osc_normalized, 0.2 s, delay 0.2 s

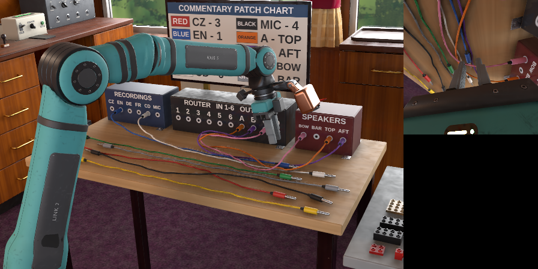R 814 -113 82, 6 -21 -97, 96 28 0, 22. Camera -293 -977 648, 64 68 -36, 71 -70 -5

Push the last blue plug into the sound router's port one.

[-0.003, -0.020, -0.112, -0.002, 0.000, -0.010, 0.61]
